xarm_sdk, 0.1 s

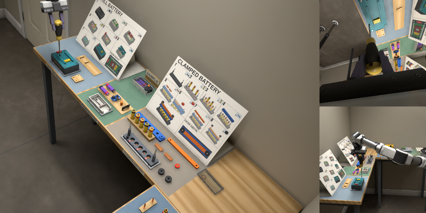R 782 4 251, -6 -41 -91, 99 -14 -1, 32. Base. Camera 144 -1223 1111, 56 46 -69, 74 -65 17
arm.set_servo_cartesian([782.0, 4.3, 251.0, -179.7, 24.8, 82.1])
arm.set_gripper_position(251)
base.move(0.0, 0.0, 0.0)

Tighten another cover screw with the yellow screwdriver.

arm.set_servo_cartesian([781.2, -20.7, 251.0, -179.4, 25.3, 90.7])
arm.set_gripper_position(2)
base.move(0.1, 0.1, 0.0)
